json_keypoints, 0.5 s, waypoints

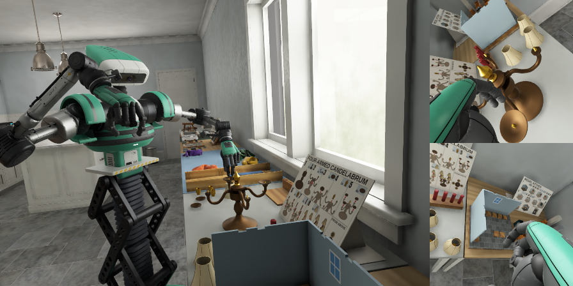R 436 -335 463, -1 0 -100, 98 18 -1, 40, tips 15 9 117, 15 85 118, 6 43 74, -10 40 66, -22 39 59. L 410 220 208, -1 1 -100, -71 71 1, 66, tips 15 -6 124, 24 -87 125, 7 -87 125, -10 -40 66, -22 -40 58. Base. Camera 1044 -833 538, -54 83 -16, 84 54 -8
{"right": {"points": [436.6, -335.3, 583.1, 406.1, -340.3, 463.3, 465.6, -329.5, 462.9], "thumb": [15.0, 8.6, 116.8], "index": [15.2, 85.0, 117.8], "middle": [6.4, 43.1, 73.8], "ring": [-9.8, 39.9, 66.1], "little": [-21.7, 39.0, 59.2]}, "left": {"points": [411.8, 219.5, 327.6, 380.0, 250.7, 208.2, 440.8, 189.7, 207.1], "thumb": [15.4, -5.8, 124.3], "index": [24.2, -86.6, 125.2], "middle": [6.6, -87.3, 125.1], "ring": [-9.8, -40.2, 65.7], "little": [-21.9, -39.6, 58.0]}, "base": [0.0, 0.0, 0.000]}

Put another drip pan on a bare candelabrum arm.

{"right": {"points": [436.5, -335.2, 582.5, 406.1, -340.4, 462.6, 465.7, -329.3, 462.4], "thumb": [14.9, 8.5, 116.8], "index": [15.2, 84.5, 117.8], "middle": [6.4, 43.6, 73.4], "ring": [-9.8, 40.2, 65.9], "little": [-21.4, 39.0, 58.9]}, "left": {"points": [336.4, 221.8, 341.0, 309.9, 257.0, 221.3, 361.2, 187.5, 220.7], "thumb": [15.5, -5.1, 124.3], "index": [24.1, -86.8, 125.2], "middle": [6.7, -87.5, 125.1], "ring": [-9.9, -40.2, 65.9], "little": [-21.8, -39.6, 58.2]}, "base": [-0.2, -0.1, 0.000]}
